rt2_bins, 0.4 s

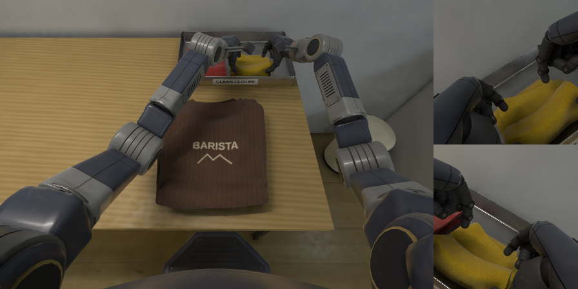R 725 -175 865, 21 31 -93, 95 16 27, 31, tips 15 15 124, 15 79 125, 6 44 74, -10 40 66, -22 40 58. L 725 -72 865, 21 -31 -93, -94 19 -28, 31, tips 15 -15 125, 16 -78 125, 6 -44 74, -10 -40 66, -22 -40 58. Base. Head 0 60. Camera 101 -1 1374, 49 0 -87, 0 -100 0

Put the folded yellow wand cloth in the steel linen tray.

0 128 128 131 128 131 128 173 128 128 128 128 128 128 128 128 128 128 128 128 128 128 128 128 128 131 128 131 128 173 128 128 128 128 128 128 128 128 128 128 128 128 128 128 128 128 128 128 128 128
